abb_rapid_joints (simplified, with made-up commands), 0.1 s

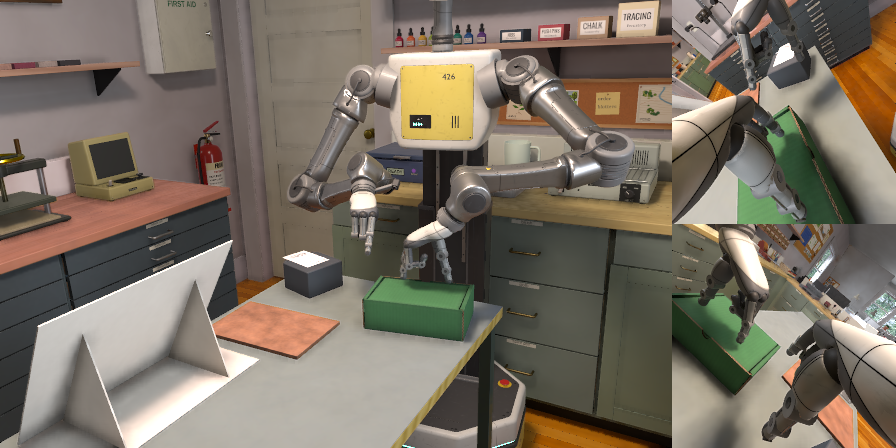R joints 18 29 -54 127 -7 -75 51, 526 -60 137, 25 9 -97, 91 31 26, 69, tips 9 -7 134, 16 110 135, 6 47 80, -11 44 71. L joints 48 48 -62 109 77 -52 -23, 568 94 100, 0 0 -100, -11 99 0, 67, tips 9 10 133, 17 -99 137, 7 -47 80, -11 -44 71. Torso joints 836. Base. Camera 1818 476 637, -86 -42 -30, -42 91 -5
T_ROB_R: MoveAbsJ [18.4,28.9,-53.6,126.8,-6.5,-75.4,50.5], v10, fine, tool0;
T_ROB_R: g_MoveTo 69.3;
T_ROB_R: Set_thumb [9.2,-6.8,133.6];
T_ROB_R: Set_index [16.3,110.3,134.9];
T_ROB_R: Set_middle [6.5,47.1,80.4];
T_ROB_R: Set_ring [-10.6,43.6,71.3];
T_ROB_L: MoveAbsJ [47.8,47.8,-62.5,108.6,77.1,-52.0,-22.7], v10, fine, tool0;
T_ROB_L: g_MoveTo 67.0;
T_ROB_L: Set_thumb [8.7,10.1,133.0];
T_ROB_L: Set_index [16.8,-98.7,137.0];
T_ROB_L: Set_middle [6.8,-47.4,80.2];
T_ROB_L: Set_ring [-11.1,-43.7,71.0];
Set_torso [836.5];
Set_base [0.0,0.0,0.0];

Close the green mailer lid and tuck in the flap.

T_ROB_R: MoveAbsJ [18.4,32.1,-52.3,128.7,-4.2,-74.7,50.7], v150, fine, tool0;
T_ROB_R: g_MoveTo 55.5;
T_ROB_R: Set_thumb [11.2,4.3,134.1];
T_ROB_R: Set_index [16.3,100.0,135.5];
T_ROB_R: Set_middle [6.3,47.2,80.6];
T_ROB_R: Set_ring [-10.6,43.6,71.2];
T_ROB_L: MoveAbsJ [48.3,50.4,-60.9,111.7,76.1,-53.2,-16.2], v200, fine, tool0;
T_ROB_L: g_MoveTo 70.5;
T_ROB_L: Set_thumb [8.3,9.4,133.1];
T_ROB_L: Set_index [16.8,-108.0,135.4];
T_ROB_L: Set_ring [-11.1,-43.7,71.1];
